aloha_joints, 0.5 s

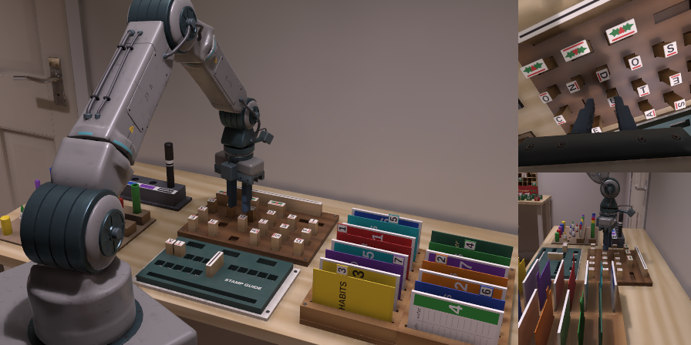R joints -30 49 -8 89 9 43 12, 578 243 872, -1 0 -100, 12 -99 0, 31. Torso joints 560. Base. Camera -271 -719 1532, 63 66 -41, 73 -69 1
[-0.530, 0.859, -0.138, 1.555, 0.157, 0.745, 0.204, 0.28, 0.560, 0.000, 0.000, 0.000]

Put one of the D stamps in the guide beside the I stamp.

[-0.459, 0.945, -0.070, 1.388, 0.079, 0.809, -0.034, 0.28, 0.560, 0.000, 0.000, 0.000]
